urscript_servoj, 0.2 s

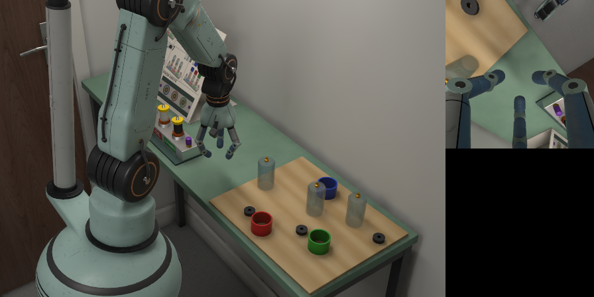R joints -20 4 134 -4 36 -86, 296 112 977, 0 0 -100, -33 94 0, 43, tips 0 -32 147, 24 14 147, -24 14 147. Torso joints 283. Base. Camera -465 -1045 1991, 45 67 -59, 83 -56 -1
servoj([-0.3504, 0.0718, 2.3325, -0.0739, 0.6210, -1.4963])
rq_move(178)
set_thumb([0.000, -0.032, 0.147])
set_index([0.024, 0.014, 0.147])
set_middle([-0.024, 0.014, 0.147])
set_torso([0.283])
set_base([0.000, 0.000, 0.0000])

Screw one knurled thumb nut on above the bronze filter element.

servoj([-0.2432, 0.0577, 2.3693, -0.0656, 0.6000, -1.7743])
rq_move(187)
set_thumb([0.000, -0.029, 0.147])
set_index([0.023, 0.013, 0.147])
set_middle([-0.023, 0.014, 0.147])
